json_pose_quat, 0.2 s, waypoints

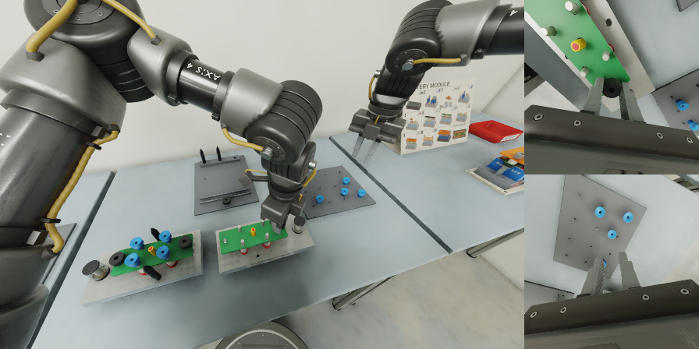R 550 -281 1043, 0 0 -100, -63 -78 0, 24. L 371 -40 964, 0 0 -100, 86 -51 0, 25. Base. Head 1 43. Camera 133 1 1352, 73 2 -68, 2 -100 0
{"right": {"position": [0.550, -0.281, 1.043], "rotation": [0.000, 0.943, -0.332, 0.001], "gripper": 0.024}, "left": {"position": [0.371, -0.040, 0.964], "rotation": [0.001, 0.870, 0.493, -0.001], "gripper": 0.025}, "base": [0.000, 0.000, 0.000], "head": [0.020, 0.751]}

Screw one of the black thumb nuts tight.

{"right": {"position": [0.550, -0.280, 1.044]}, "left": {"position": [0.371, -0.039, 0.964], "rotation": [0.001, 0.965, 0.263, -0.001], "gripper": 0.000}, "head": [0.017, 0.750]}
